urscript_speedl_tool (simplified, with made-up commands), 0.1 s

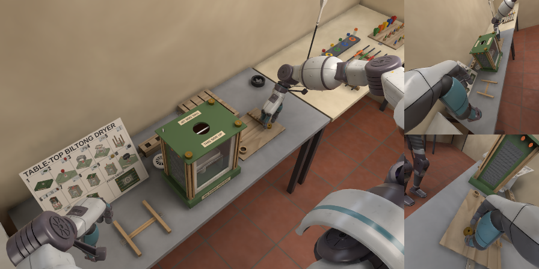R 325 1234 1157, 1 100 -1, -76 0 -65, 20, tips 21 30 153, 22 87 155, 9 54 93. L -253 803 372, 0 100 0, -8 0 -100, 77, tips 21 -9 154, 30 -106 155, 6 -107 154. Base. Camera 1241, 0 75 66, 100 0 0

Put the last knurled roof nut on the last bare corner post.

right: speedl(in_tool([-0.005, -0.005, 0.007, 0.00, 0.00, 0.00]), a=5)
right: rq_move(212)
right: set_thumb([0.000, 0.000, 0.000])
right: set_index([0.000, 0.000, 0.000])
right: set_middle([0.000, 0.000, 0.000])
left: speedl(in_tool([0.000, 0.000, 0.000, 0.00, 0.00, 0.00]), a=5)
left: rq_move(91)
left: set_thumb([0.000, 0.000, 0.000])
left: set_index([0.000, 0.000, 0.000])
left: set_middle([0.000, 0.000, 0.000])
set_base([0.000, 0.000, 0.00])
